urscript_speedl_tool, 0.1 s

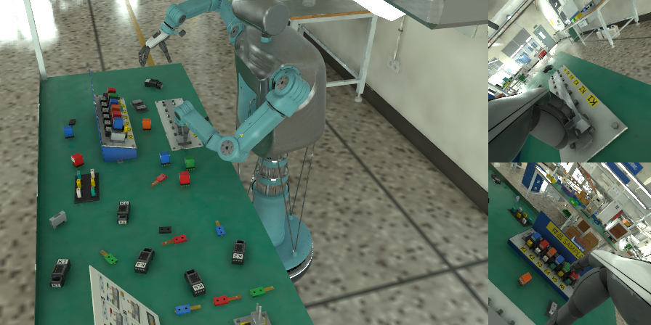R -353 917 1976, 0 100 0, -94 0 -35, 96, tips 15 -12 123, 21 106 124, 4 106 125. L -222 1167 1774, 0 100 4, 32 4 -95, 10, tips 15 -33 124, 23 -58 125, 4 -59 124. Base. Camera 1993, 2 59 81, 100 -3 0

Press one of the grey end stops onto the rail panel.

speedl(in_tool([0.000, 0.000, 0.000, 0.00, 0.00, 0.00]), a=5) # right
rq_move(0) # right
set_thumb([0.000, 0.000, 0.000]) # right
set_index([0.000, 0.000, 0.000]) # right
set_middle([0.000, 0.000, 0.000]) # right
speedl(in_tool([0.001, -0.001, -0.047, 0.00, 0.00, 0.00]), a=5) # left
rq_move(255) # left
set_thumb([-0.010, 0.098, 0.040]) # left
set_index([0.005, -0.067, 0.027]) # left
set_middle([-0.006, -0.035, 0.021]) # left
set_base([0.000, 0.000, 0.00])
